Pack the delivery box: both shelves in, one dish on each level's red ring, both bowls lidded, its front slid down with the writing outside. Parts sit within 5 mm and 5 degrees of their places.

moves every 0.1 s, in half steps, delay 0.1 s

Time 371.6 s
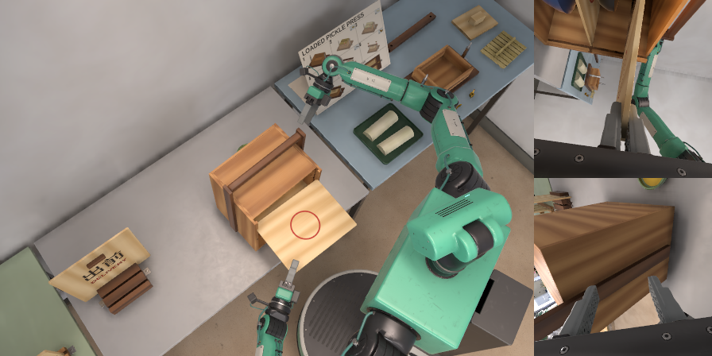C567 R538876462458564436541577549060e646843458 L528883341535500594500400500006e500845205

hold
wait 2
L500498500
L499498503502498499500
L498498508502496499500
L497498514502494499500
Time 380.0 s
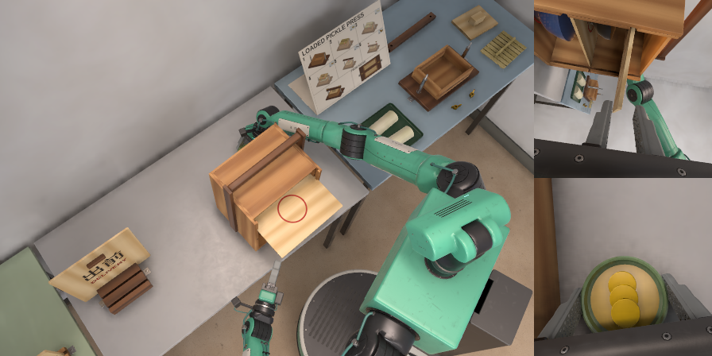C567 R486939459461586466435500576091e580854432 L514882339529500596500400500026e499841203

R503480498
R503462501500502500500
R502444503500504500500
R505420509500506500500
R507400515498510501500e547488542
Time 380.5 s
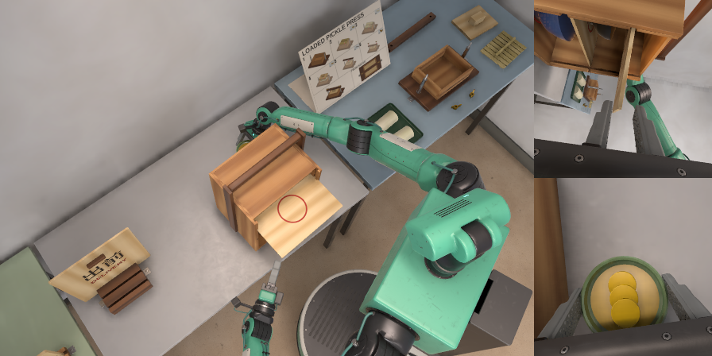C567 R486928460460586468437500578091e588854439 L514882339529500596500400500026e499841203

R504382521498514501500e543480539
R502374522500518500500
R501366525500520500500
R503366524498520501500
R504366526498518501500
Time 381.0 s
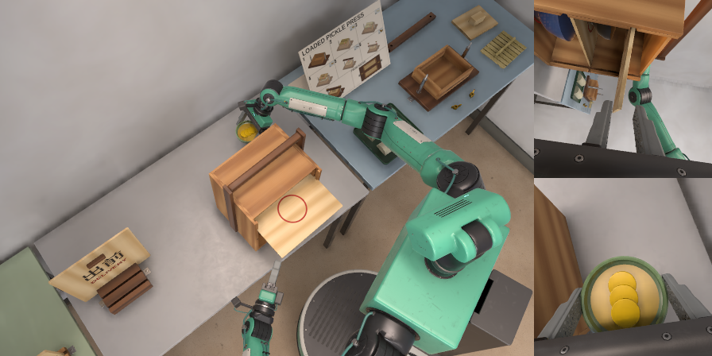C567 R486896466455586474450500587091e599846450 L514882339529500596500400500026e499841203

R504368526500518500500
R503368524500518500500
R504370521500518500500
R508378509500518500500
R513390490500518500500
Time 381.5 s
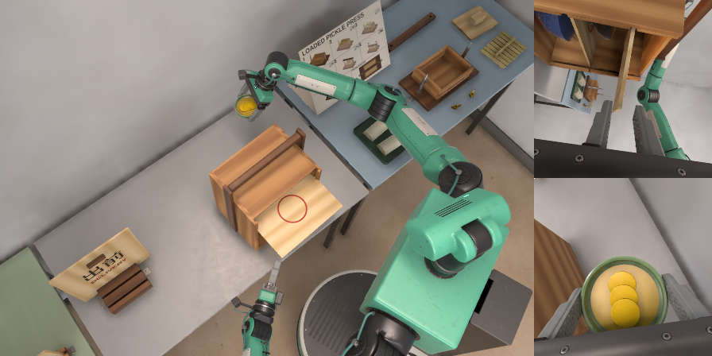C567 R487860472451586483467500594091e602833457 L514882340529500596500400500026e499841203

R524406462500518500500e519482512
R533418435500516500500
R541434409500516500500
R543444394500516500500
R548450386498514501500
